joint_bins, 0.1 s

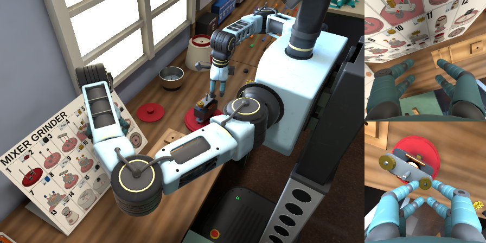R joints 75 41 -81 133 -99 97 -26, 317 -93 136, 1 0 -100, 45 -89 0, 22, tips 18 -19 130, 19 19 131, -19 9 129, -19 -10 128. L joints 82 77 -73 110 -88 100 -70, 426 358 200, -1 0 -100, -23 -97 0, 43, tips 19 30 131, 19 -30 131, -19 -29 131, -19 30 131. Torso joints 668. Base. Camera -69 674 815, 42 -57 -70, -81 -58 0

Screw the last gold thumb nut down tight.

129 130 127 126 128 126 81 64 128 128 128 128 128 128 128 128 128 128 128 128 128 128 128 128 128 128 128 99 128 128 128 128 128 128 128 128 128 128 128 128 128 128 128 128
